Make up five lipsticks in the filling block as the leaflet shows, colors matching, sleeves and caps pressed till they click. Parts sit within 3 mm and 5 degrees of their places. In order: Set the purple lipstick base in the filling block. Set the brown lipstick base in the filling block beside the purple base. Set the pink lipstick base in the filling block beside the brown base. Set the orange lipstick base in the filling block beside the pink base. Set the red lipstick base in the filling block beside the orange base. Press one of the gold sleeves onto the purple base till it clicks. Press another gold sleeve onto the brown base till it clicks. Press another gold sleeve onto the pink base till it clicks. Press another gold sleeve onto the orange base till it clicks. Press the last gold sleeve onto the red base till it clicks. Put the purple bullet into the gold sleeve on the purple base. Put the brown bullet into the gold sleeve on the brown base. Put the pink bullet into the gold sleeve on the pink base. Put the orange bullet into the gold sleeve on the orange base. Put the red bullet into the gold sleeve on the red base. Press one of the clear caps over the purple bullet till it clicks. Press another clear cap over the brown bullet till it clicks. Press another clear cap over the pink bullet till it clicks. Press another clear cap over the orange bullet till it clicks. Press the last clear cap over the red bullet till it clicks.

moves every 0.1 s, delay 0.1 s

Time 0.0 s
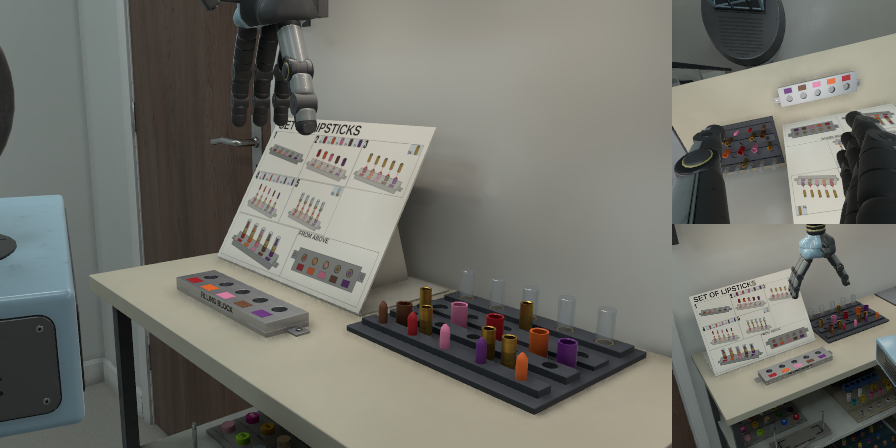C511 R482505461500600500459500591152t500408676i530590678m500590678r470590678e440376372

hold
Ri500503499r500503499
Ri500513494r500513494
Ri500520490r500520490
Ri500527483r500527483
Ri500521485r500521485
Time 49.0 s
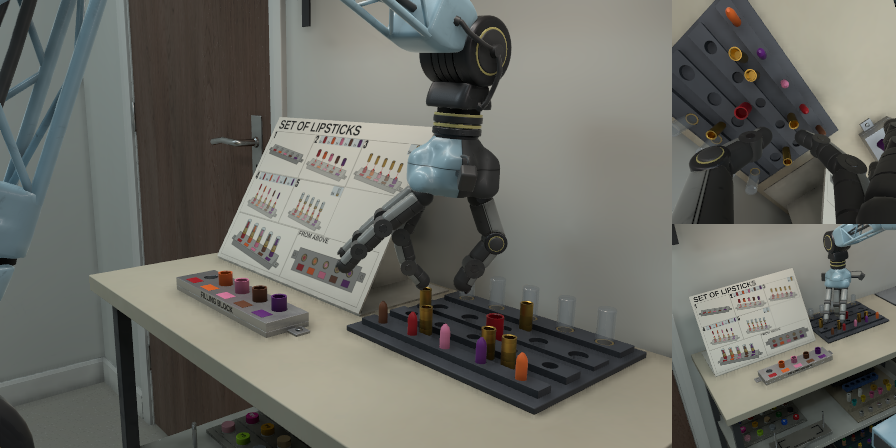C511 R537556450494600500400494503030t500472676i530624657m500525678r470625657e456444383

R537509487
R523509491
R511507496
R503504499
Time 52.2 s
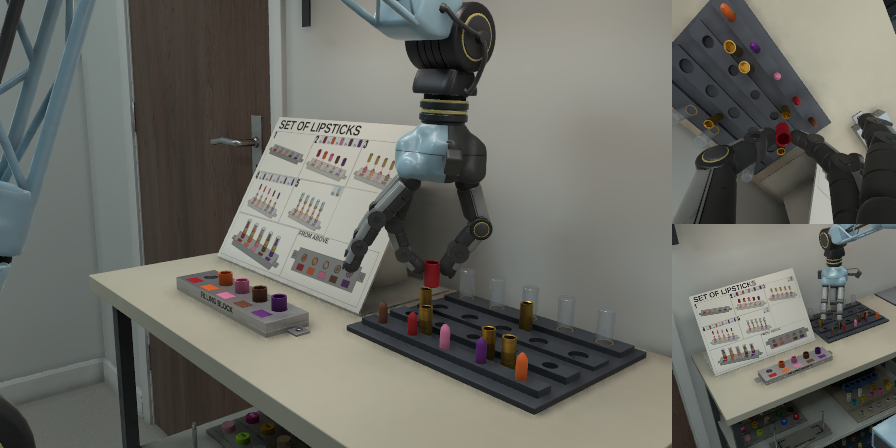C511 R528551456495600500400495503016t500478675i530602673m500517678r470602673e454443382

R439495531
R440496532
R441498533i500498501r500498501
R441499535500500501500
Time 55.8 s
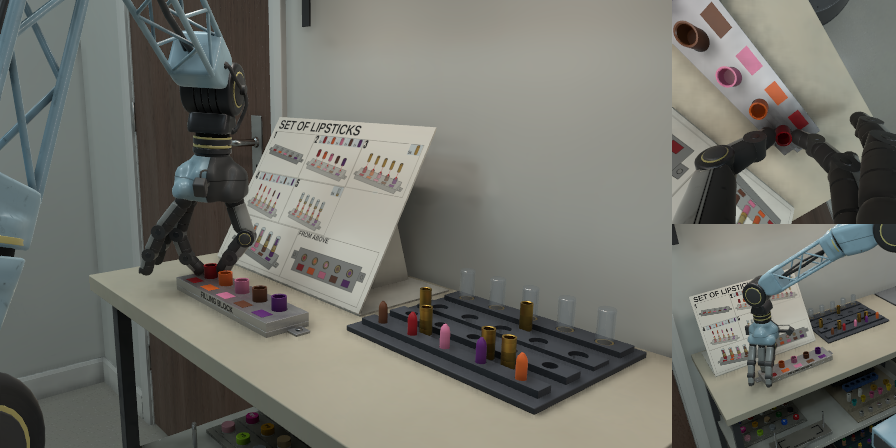C511 R448566504495600500400495503019t500477675i530595676m500519678r470597676e440447401

Rt500499500m500500499
Rt500497500m500502500
Rt500494500m500504500
Rt500494500
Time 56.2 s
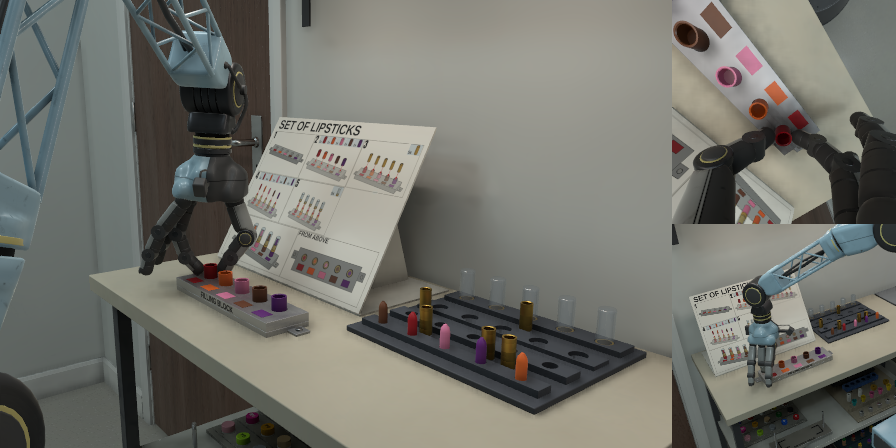C511 R448566504495600500400495503022t500476675i530595676m500521678r470597676e440447401

Rt500495500
R500486500
R500464500t500498500
R512453494501500500500t500501500i500511494m500501500r500510494
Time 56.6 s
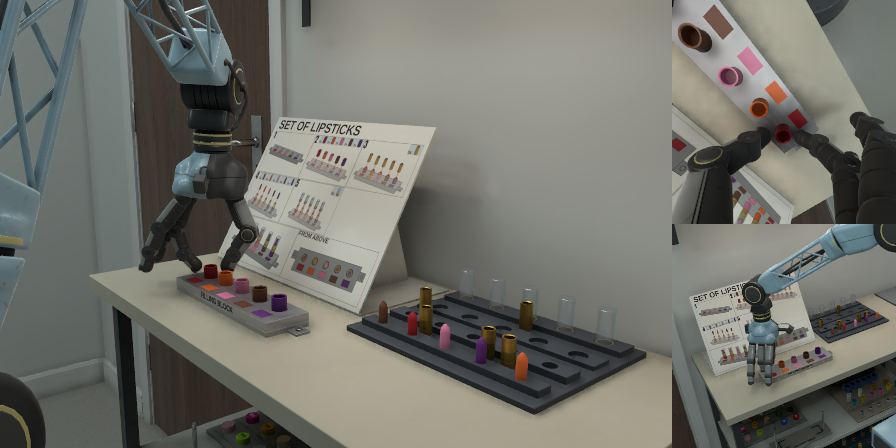C511 R448563504495600500400495503030t500470675i530595676m500523678r470597676e440447400

R531461484503499500500t500499500i500525485m500500501r500522486
R548477472503499500500t500503500i500528482m500499500r500526482
R556486464503499501500t500504501
R558492460502499500500r500508493
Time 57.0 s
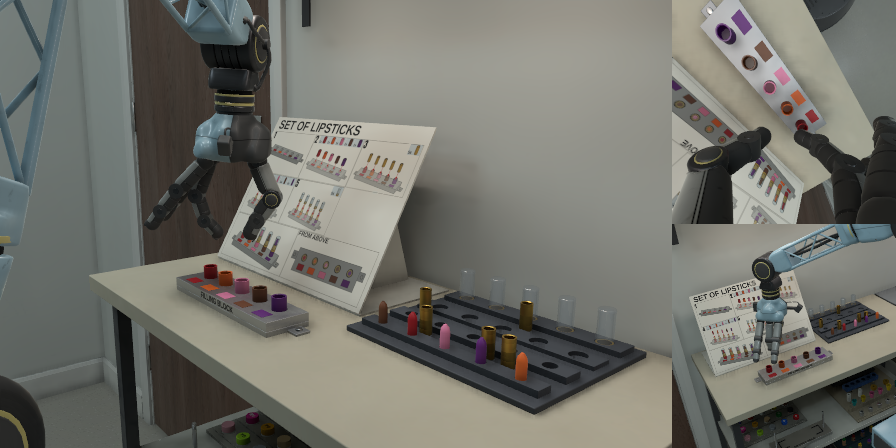C511 R461549497494600504400494502029t500471675i530620661m500524678r470620661e439443390

R560495459502499500500t500501500i500502498m500497499r500502498
R558497458502499500500t500503499i500498501m500492498r500498501
R558498458502500500500t500501500i500501499m500501500r500501499
R559500458502500500500m500503501r500501499
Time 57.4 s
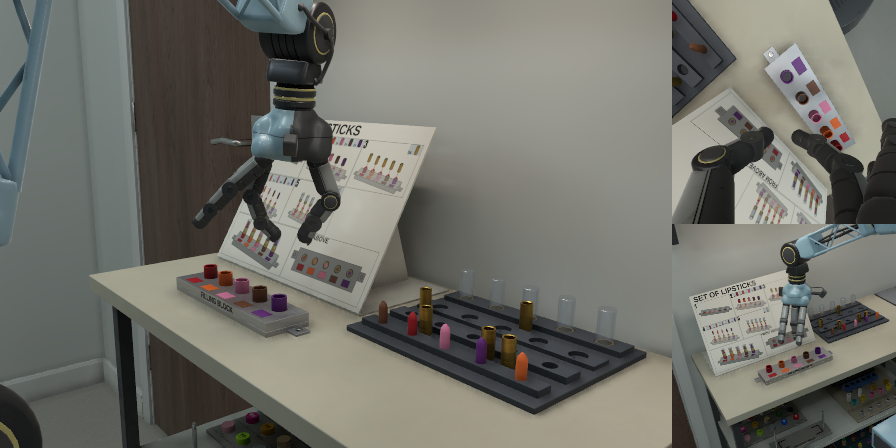C511 R485547481493600507400493500021t500474676i530622659m500519677r470623658e441440380

R560501460502500500500m500504501
R561503464503499500500
R563505470503499499500
R560509483503499499500
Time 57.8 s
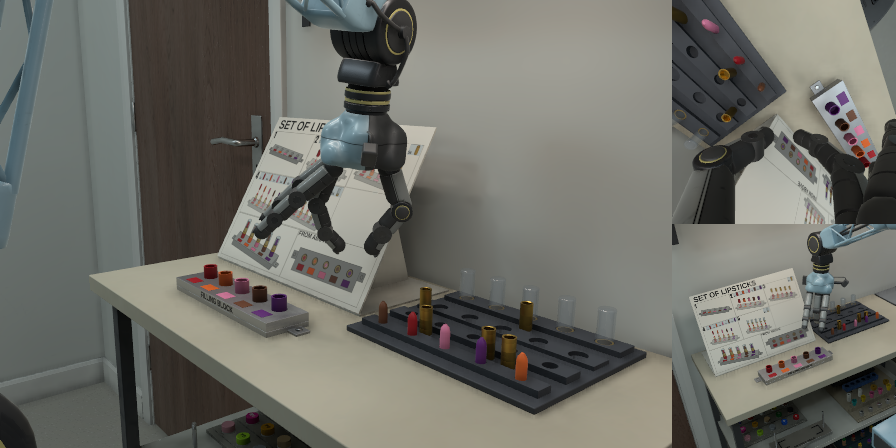C511 R509548467493599511400493499025t500475676i530625657m500523678r470624657e445440375

R557514499503499500500
R544519512504499500500
R527522516e522511520
R511518513502499499500e511507514
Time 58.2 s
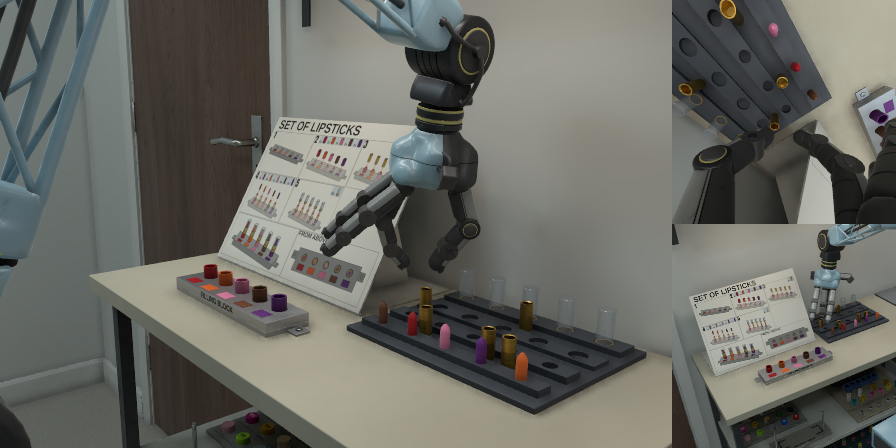C511 R530554467492598516400492497025t500475676i530625657m500523678r470624657e456444381

R502513508
R501506502501500499500
hold
hold
